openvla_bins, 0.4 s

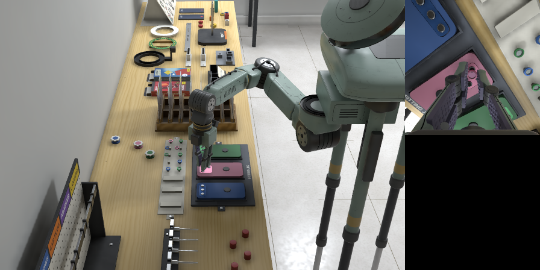R 0 96 1770, 0 83 56, -82 -32 48, 14. Base. Camera 1120, -1 -83 -55

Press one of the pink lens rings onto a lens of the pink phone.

128 138 135 128 128 128 19 128 128 128
